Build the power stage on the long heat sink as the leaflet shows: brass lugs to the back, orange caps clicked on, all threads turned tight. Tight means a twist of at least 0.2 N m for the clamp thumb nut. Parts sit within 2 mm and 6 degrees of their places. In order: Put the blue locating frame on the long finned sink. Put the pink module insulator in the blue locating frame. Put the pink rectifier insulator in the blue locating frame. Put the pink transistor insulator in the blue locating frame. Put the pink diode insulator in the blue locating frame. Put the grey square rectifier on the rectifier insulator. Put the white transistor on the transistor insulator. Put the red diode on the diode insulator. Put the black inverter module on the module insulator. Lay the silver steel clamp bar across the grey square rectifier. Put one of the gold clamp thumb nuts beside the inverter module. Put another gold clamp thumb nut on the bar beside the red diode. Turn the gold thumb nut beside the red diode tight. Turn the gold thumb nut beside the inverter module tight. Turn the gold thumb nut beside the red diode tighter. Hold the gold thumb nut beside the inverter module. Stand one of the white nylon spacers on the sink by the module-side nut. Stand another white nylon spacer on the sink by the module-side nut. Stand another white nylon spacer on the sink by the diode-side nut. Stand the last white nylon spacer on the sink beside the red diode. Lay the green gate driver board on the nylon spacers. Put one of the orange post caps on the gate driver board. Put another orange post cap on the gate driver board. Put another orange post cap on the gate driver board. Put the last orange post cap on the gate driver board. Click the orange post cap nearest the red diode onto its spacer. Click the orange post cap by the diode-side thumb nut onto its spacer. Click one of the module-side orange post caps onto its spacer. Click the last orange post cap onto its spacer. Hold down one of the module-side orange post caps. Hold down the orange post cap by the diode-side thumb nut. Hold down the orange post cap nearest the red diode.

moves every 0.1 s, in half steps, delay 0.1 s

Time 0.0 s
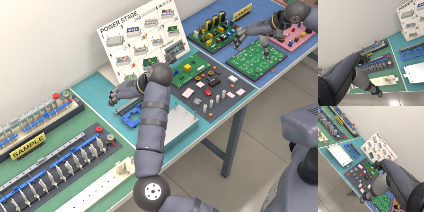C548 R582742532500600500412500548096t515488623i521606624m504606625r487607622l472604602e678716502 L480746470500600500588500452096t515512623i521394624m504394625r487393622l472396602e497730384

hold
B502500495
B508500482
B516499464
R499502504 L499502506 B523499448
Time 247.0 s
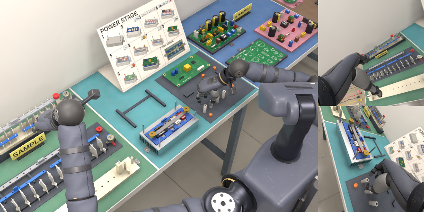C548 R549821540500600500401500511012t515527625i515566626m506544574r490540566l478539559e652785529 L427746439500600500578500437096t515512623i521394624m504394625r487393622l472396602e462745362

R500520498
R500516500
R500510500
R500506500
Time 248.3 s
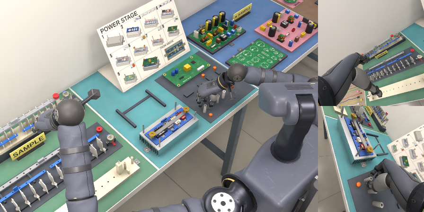C548 R549825539500600500401500511002t515534625i516559626m506543574r490540566l478539559e652786529 L427746439500600500578500437096t515512623i521394624m504394625r487393622l472396602e462745362

Rt501507497i501493497m500500499r500500499
Rt502512495i502488495m500500497r500500497l501500497
Rt502515495i503486495
Ri502487495m500500497r500500497
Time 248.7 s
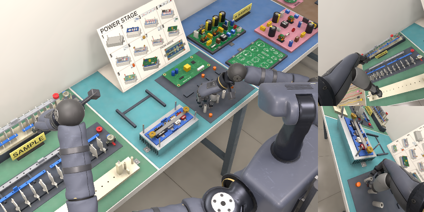C548 R549825539500600500401500511000t515535624i517557625m506544572r490540564l479539557e652786529 L427746439500600500578500437096t515512623i521394624m504394625r487393622l472396602e462745362

R500492500m500500497r500500497l501501498
R500480500m500500497r500500497l501501498
R500462500t500506498i501494498m500500497r500500497l500500498
R498446499t499502499i500498499m500500497r500500497l500500498
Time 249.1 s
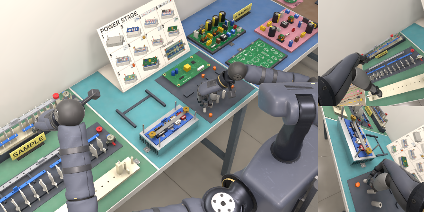C548 R549822539501600500401500510000t516541622i517552623m506544569r490540561l479540555e651786529 L427746439500600500578500437096t515512623i521394624m504394625r487393622l472396602e462745362

R490430494t499497502i499503502m500500506r500500505l500499505
R476418487t499499502i499501502e468474520
R459420477i500500502
R443434467t500504500i500496500
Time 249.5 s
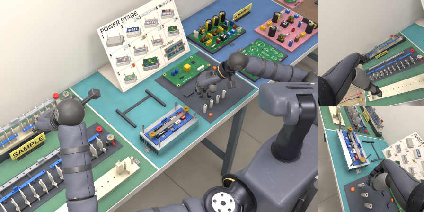C548 R545805537500600500401500511000t515539624i516554626m506544574r490540565l479539559e644781533 L427746439500600500578500437096t515512623i521394624m504394625r487393622l472396602e462745361

R428454458i501496499
R445476468t501509497i502490497m500500498r500500498l500500499
R476494485t501509497m500500497r500500497l501500497
Rt501505498i501495498m500500497
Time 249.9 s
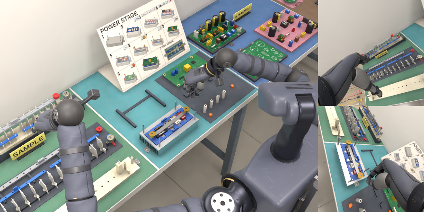C548 R534799530501600500401501510000t515541624i517552626m506544573r490540564l479539558e631781535 L427746439500600500578500437096t515512623i521394624m504394625r487393622l472396602e462745361

Rm500500497r500500497l500500497
Rm500500497
Rt500504499i499500500m500500499r500501499l500501500
Rt500505499i500501500m500500501r500501501l500500501
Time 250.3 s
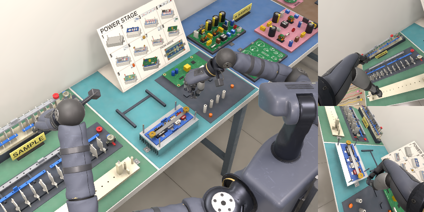C548 R534799531500600500401500511000t515539625i517550625m506544569r490540561l479539556e632781535 L427746439500600500578500437096t515512623i521394624m504394625r487393622l472396602e462745361

Rm500500503r500500502l500500502
Ri501499500
Rt500503499i500501500r500500502
Rt500504499i499500500m500500501l500500501
Rt500506498i500497499m500500499r499500500l501500500
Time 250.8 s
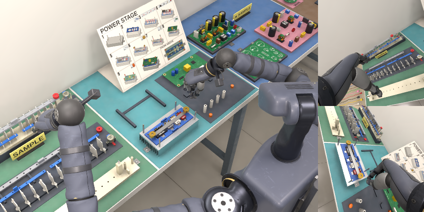C548 R534799531500600500401500511000t515540625i517551626m506544572r491540564l479539558e632781535 L427746439500600500578500437096t515512623i521394624m504394625r487393622l472396602e462745361

hold
Rt501506498m500500498r500500498l500501498
R502496501t501504499i501497499
R509486504t501497500i500504500m500500501r500500501l500500501
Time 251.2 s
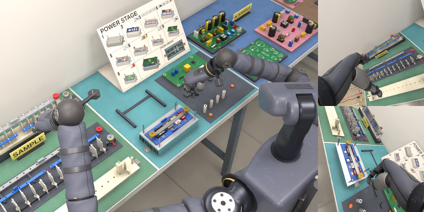C548 R534799531500600500401500511000t514541624i517552626m506544571r490541563l478540556e632781535 L427746439500600500578500437096t515512623i521394624m504394625r487393622l472396602e462745361

R521482511t500488500i498513501m500500503
R538486522t500485500i498516500m500500504r500500502l501499503
R551504531t500488500i499511500r500500502l500500502
R557530533i499505499l500500501
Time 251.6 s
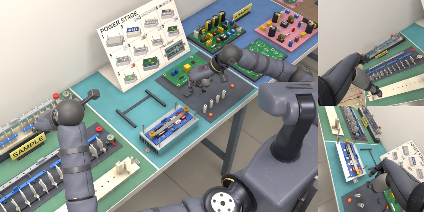C548 R541797535500600500401500511012t515528624i516566626m506544574r490540565l479539559e639779535 L427746439500600500578500437096t515512623i521394624m504394625r487393622l472396602e462745361

R550554529t500499500
R533570519
R517572510
R507564504500502500500
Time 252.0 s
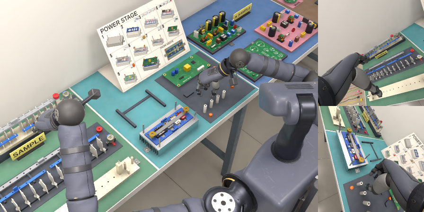C548 R549808539500600500401500511014t515527624i515567625m506544575r490540566l478539560e648780532 L427746439500600500578500437096t515512623i521394624m504394625r487393622l472396602e462745361

R502552501
R502536500
R500522500
hold
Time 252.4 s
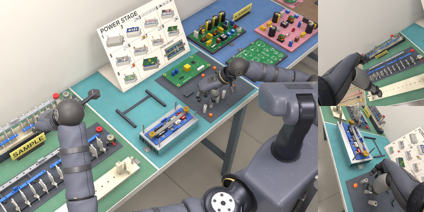C548 R549819539500600500401500511014t515527624i515567625m506544575r490540566l478539560e651784530 L427746439500600500578500437096t515512623i521394624m504394625r487393622l472396602e462745361

hold
hold
hold
R500512500
R500524500
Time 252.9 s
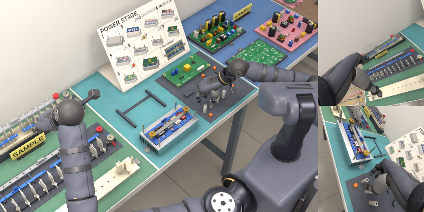C548 R549819540500600500401500511014t515527624i515567625m506544575r490540566l478539560e651784530 L427746439500600500578500437096t515512623i521394624m504394625r487393622l472396602e462745361

R500526500t500501500
R500520500
R500516500
R500512498
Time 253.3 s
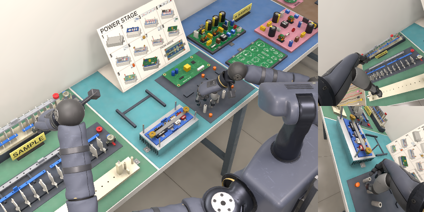C548 R549824540500600500401500511013t515528624i515567625m506544575r490540566l478539560e652786529 L427746439500600500578500437096t515512623i521394624m504394625r487393622l472396602e462745361

hold
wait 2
Rt500505500i500496500
hold
Ri500496500
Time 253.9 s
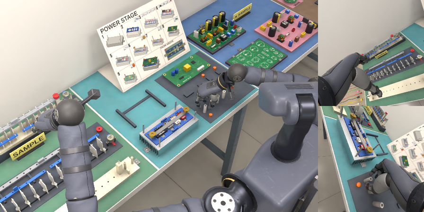C548 R549825539500600500401500511012t515529624i515567625m506544575r490540566l478539560e652786529 L427746439500600500578500437096t515512623i521394624m504394625r487393622l472396602e462745361

Rt500504500i500496500
Rt500504500i500496500
Rt500504500i500496500
Rt500504500i501496500
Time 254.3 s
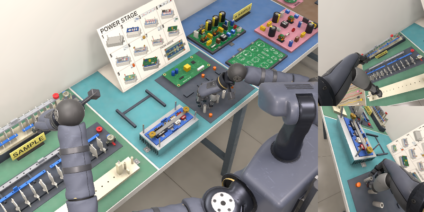C548 R549825539500600500401500511003t515535624i515561626m506544575r490540566l478539560e652786529 L427746439500600500578500437096t515512623i521394624m504394625r487393622l472396602e462745361

Rt500502499i500498499
Rt501506498i501494498m500500498r500500499l501500499
Rt501510496i501490496m500500497r500500497l501500497
R502494500i502490497
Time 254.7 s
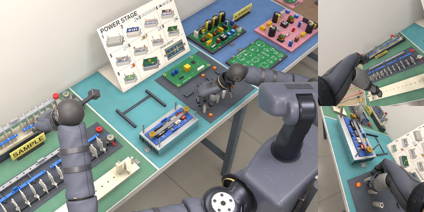C548 R549825539500600500401500511001t515536624i516560625m506544574r490540565l479539559e652786529 L427746439500600500578500437096t515512623i521394624m504394625r487393622l472396602e462745361

R502480500t501510497i502489497m500500497r500500497l501500497
R500462500m500500497r500500497l501500498
R498446499m500500497l500500498
R490430494t501511496m500500497r500500497l500500498
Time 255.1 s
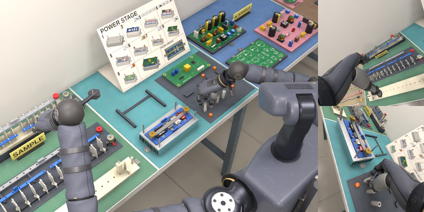C548 R549819539500600500401500511000t515536624i516558626m506544570r490540561l479539555e651784530 L427746439500600500578500437096t515512623i521394624m504394625r487393622l472396602e462745361

R478418487500498500500i501489496m500500497l500500498
R459418477t502512496m500500497r500501497l500501498
R441432467m500500497l500501498
R426454458i502489496m500500497r500501498
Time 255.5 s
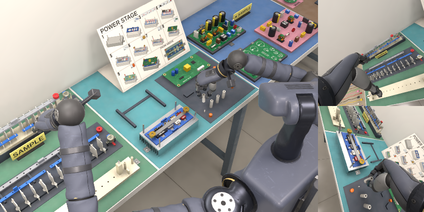C548 R543803536500600500401500511000t515536624i516558625m506544566r490541558l479540553e640781534 L427746439500600500578500437096t515512623i521394624m504394625r487393622l472396602e462745361

R418474452m500500497r500501498l500501499e410496511
R416488448t501507498i501493498m500501498l500501499
R414494449t501505499i500495499r499502499
R414498449m500500501r499501501
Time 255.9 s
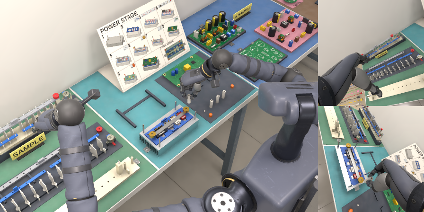C548 R526798526501600500401501511001t515536624i516559625m507545563r490542556l478541551e620781535 L427746439500600500578500437096t515512623i521394624m504394625r487393622l472396602e462745361

R414500451i501494498l500500501
R414502449
R414500449
R416498450t501508498i501493498
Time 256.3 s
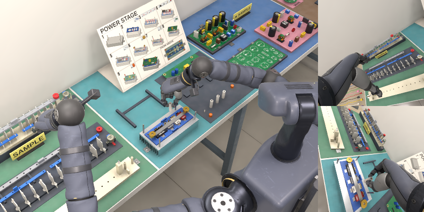C548 R507798515501600500401501510001t515535624i516559625m507545564r490543557l478541552e600781531 L427746439500600500578500437096t515512623i521394624m504394625r487393622l472396602e462745361

R421498453t501510497i501492497r500500499
R430500459t502511496i502490496m500500499l501500499
R442502465t502512496i502489496
R459504475t502510497i502491497r500501499
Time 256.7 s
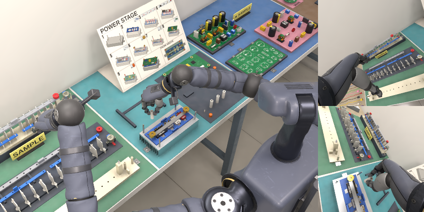C548 R491798505501600500401501510000t515537624i516558625m507545564r490542557l478541552e585779524 L427746439500600500578500437096t515512623i521394624m504394625r487393622l472396602e462745361

R474510486t501505499i500495499
R488512493
R495506497500500502500m500500501r500499501l500500501
hold
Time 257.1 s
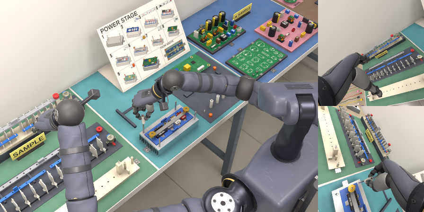C548 R486800502501600500401501510000t516536624i516559626m507545563r490543556l478541551e582779522 L427746439500600500578500437096t515512623i521394624m504394625r487393622l472396602e462745361

hold
R502500500
R504504499501500504500
R505508497502500510500
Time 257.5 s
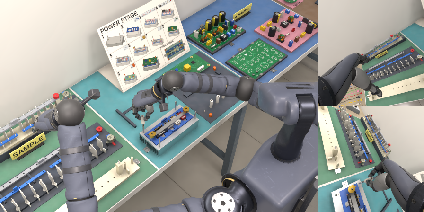C548 R486800502499600501401499511000t516536624i516559626m507545564r490542557l478541552e582780522 L427746439500600500578500437096t515512623i521394624m504394625r487393622l472396602e462745361

R505508497502500510500
R503504497
R501504498
R500506500
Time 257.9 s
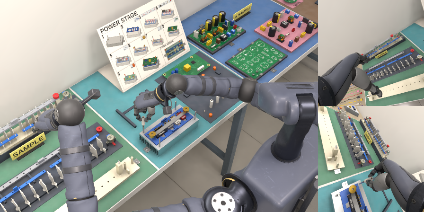C548 R486801502494600502401494510000t516536624i516559626m507545564r490542557l478541552e585782523 L427746439500600500578500437096t515512623i521394624m504394625r487393622l472396602e462745361

R500508500
R500510500
R502508500
hold
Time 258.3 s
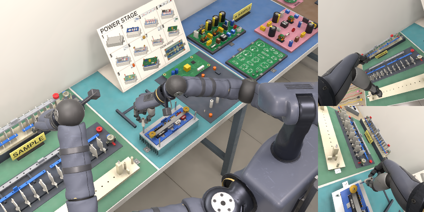C548 R486803502495600502401494511000t516536624i516559626m507545564r490542557l478541552e585783523 L427746439500600500578500437096t515512623i521394624m504394625r487393622l472396602e462745361

R500500500
hold
hold
R500510500
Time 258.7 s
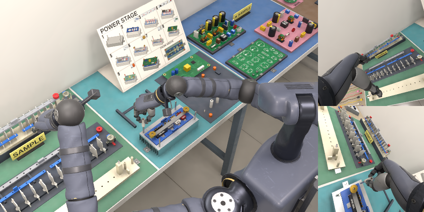C548 R486803502495600502401494511000t516536624i516559626m507545564r490542557l478541552e585784523 L427746439500600500578500437096t515512623i521394624m504394625r487393622l472396602e462745361

R500522500
R502532500
R502536500
R500534500e510512500
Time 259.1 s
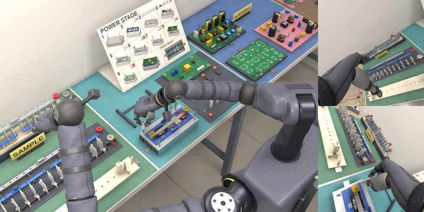C548 R486809501495600502401494510000t516537624i516559626m507545564r490542557l478541552e586787522 L427746439500600500578500437096t515512623i521394624m504394625r487393622l472396602e462745361

R500528502t499506498i501493498m500500501
R500520502
R502516500
hold
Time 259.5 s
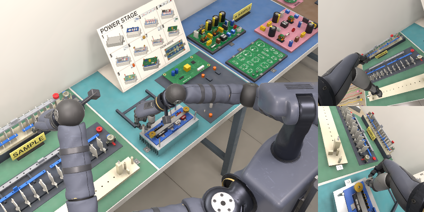C548 R486814502495600502401494511000t515537624i516559626m507545565r490542557l478541552e587788522 L427746439500600500578500437096t515512623i521394624m504394625r487393622l472396602e462745361

R500502500
hold
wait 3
Rt500503499i500496499
Rt500501500i500501500
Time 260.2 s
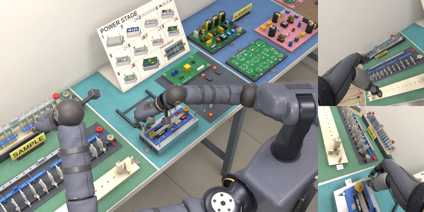C548 R486814502495600502401494511000t515537624i516559626m507545565r490542557l478541552e587788522 L427746439500600500578500437096t515512623i521394624m504394625r487393622l472396602e462745361

Rt500499500i500502500
Rt500497500i500503500
Rt500496500i499503500
Rt500493500i499506500m500500502r500500502l500500502
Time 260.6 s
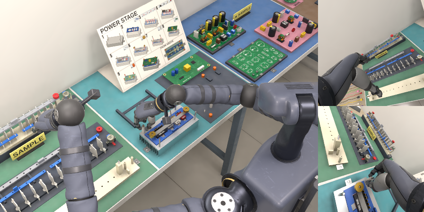C548 R486814502495600502401494511003t515535624i516561626m507545565r490542557l478541552e587788522 L427746439500600500578500437096t515512623i521394624m504394625r487393622l472396602e462745361

Rt500494500i499504500m500501503l500499504
Rm500499506r500497504
Rt500498500i500501500r500497504l500500503
Rm499500503r500498504l501499503
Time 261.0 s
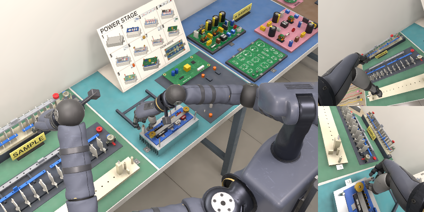C548 R486814502495600502401494511011t515528624i515566626m507544571r490540562l478540556e587788522 L427746439500600500578500437096t515512623i521394624m504394625r487393622l472396602e462745361

R500492500m499500502l501499503
R500478500m500500502r500500502
R504460501m500500502
R512446505m500500502r500501501
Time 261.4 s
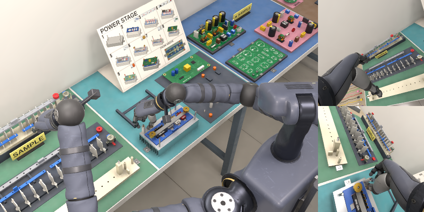C548 R487810502494600502401494510012t515528624i515567626m506544573r490539565l478539559e587786522 L427746439500600500578500437096t515512623i521394624m504394625r487393622l472396602e462745361

R532450521r500501501
R563468540r500501501
R587488555500502498500
R595496561l500500501
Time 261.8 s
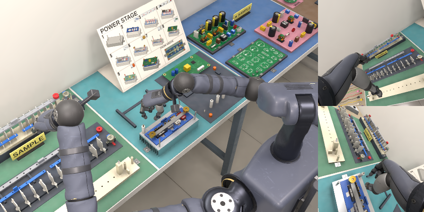C548 R498803509495600502401494511012t515528624i515566626m506544574r490540566l478539559e597785528 L427746439500600500578500437096t515512623i521394624m504394625r487393622l472396602e462745361

R595500560499500496500
R592502558e595492527
R592500558499500496500
R593500560497500497500
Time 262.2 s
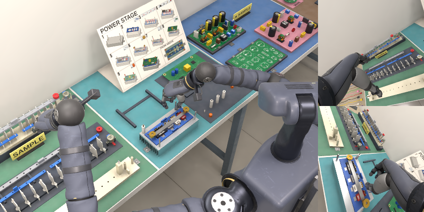C548 R518803522496600502401496511012t515528624i515566626m506544574r490540566l478539560e618784534 L427746439500600500578500437096t515512623i521394624m504394625r487393622l472396602e462745361

R593500560497500497500
R593500560
R592504558499500496500
R592510558
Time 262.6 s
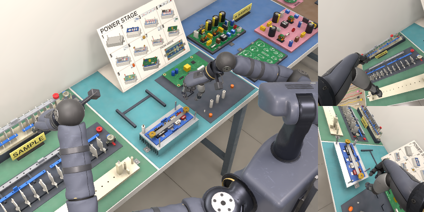C548 R538803534498600500401498511012t515528624i515566626m506544574r490540566l478539560e638781534 L427746439500600500578500437096t515512623i521394624m504394625r487393622l472396602e462745361

R587522555499500496500
R578538549
R558550537
R536556522
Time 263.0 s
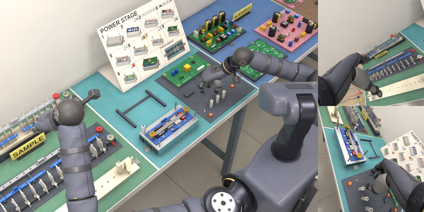C548 R555810544500600500401500511012t515528624i515566626m506544574r490540566l478539560e655779530 L427746439500600500578500437096t515512623i521394624m504394625r487393622l472396602e462745361

R517550512
R507538504
R502524501
hold
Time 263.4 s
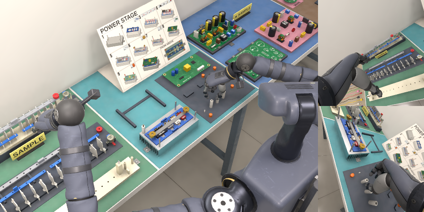C548 R557818546500600500401500511012t515528624i515566626m506544574r490540566l478539560e658780529 L427746439500600500578500437096t515512623i521394624m504394625r487393622l472396602e462745361

hold
hold
hold
R498512500
R498524500
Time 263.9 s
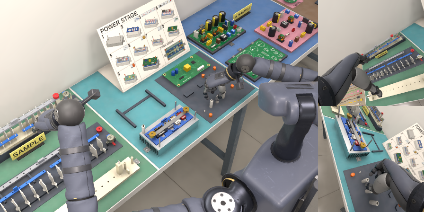C548 R557820546500600500401500511012t515528624i515566626m506544574r490540566l478539560e658781529 L427746439500600500578500437096t515512623i521394624m504394625r487393622l472396602e462745361

R498526500
R498520500
R498514500
R498510500
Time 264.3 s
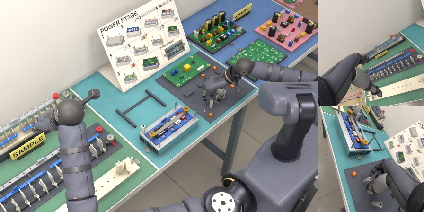C548 R556824546500600500401500512012t515528624i515566626m506544574r490540566l478539560e658782528 L427746439500600500578500437096t515512623i521394624m504394625r487393622l472396602e462745361

hold
hold
hold
Rt500505500i500494500
hold
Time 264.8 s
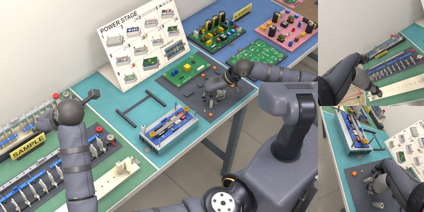C548 R556825546500600500401500511011t515529624i515566626m506544574r490540566l478539560e658783528 L427746439500600500578500437096t515512623i521394624m504394625r487393622l472396602e462745361

Ri501493500
Rt500504500i501493500
Rt500504500i501493500
Rt500502500
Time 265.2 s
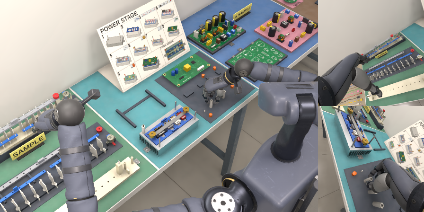C548 R556825546500600500401500511002t515533625i516558627m506544574r490540566l478539560e658783528 L427746439500600500578500437096t515512623i521394624m504394625r487393622l472396602e462745361

Rt501504499i501494498l501500499
Rt501509497i501490496m500500497r500500497l501500498
Rt502514495i502488494l501500497
Rm500500497r500500497
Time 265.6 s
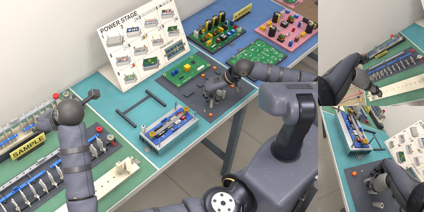C548 R556825546500600500401500511000t515534624i516555625m506544572r490540564l479539558e658783528 L427746439500600500578500437096t515512623i521394624m504394625r487393622l472396602e462745361

R500492500t501514496i502487496m500500497r500500497l501500497
R500480500i502487496m500500497r500500497
R500460500m500500497r500500497l500500498
R498440499m500500497r500500497l500500498
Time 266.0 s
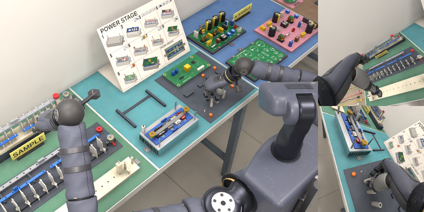C548 R556821546500600500401500511000t514535624i516556626m506544568r490540560l479540555e658781529 L427746439500600500578500437096t515512623i521394624m504394625r487393622l472396602e462745361

R489424488e485476516
R477412475t502513496m500500497r500501498l500501498
R463418457
R447434441t503513496m500500497r500501498l500501498
